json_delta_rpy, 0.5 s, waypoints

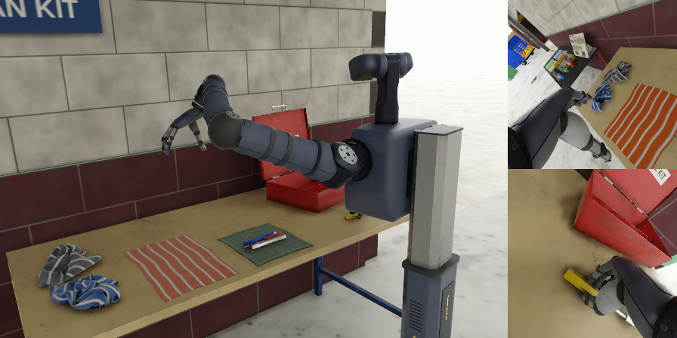R 372 -349 15, 0 0 -100, 96 -28 0, 16, tips 16 31 124, 21 62 126, 4 61 125, -13 60 122, -28 58 109. L 520 420 434, 0 0 -100, -54 -84 0, 96, tips 15 12 123, 21 -106 124, 4 -106 125, -13 -107 122, -28 -104 102. Base. Camera -586 1136 697, 71 -65 -25, -68 -73 -4

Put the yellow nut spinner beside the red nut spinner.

{"right": {"position": {"x": 2.9, "y": 7.7, "z": 33.6}, "grip": 0.01, "thumb": {"thumb_x": -1.1, "thumb_y": 17.4, "thumb_z": -6.0}, "index": {"index_x": -1.0, "index_y": -12.5, "index_z": -4.0}, "middle": {"middle_x": 0.0, "middle_y": -5.5, "middle_z": -2.2}, "ring": {"ring_x": 0.1, "ring_y": -1.9, "ring_z": -1.0}, "little": {"little_x": 0.1, "little_y": -0.2, "little_z": 0.0}}, "left": {"position": {"x": 0.1, "y": 0.2, "z": -0.1}}}
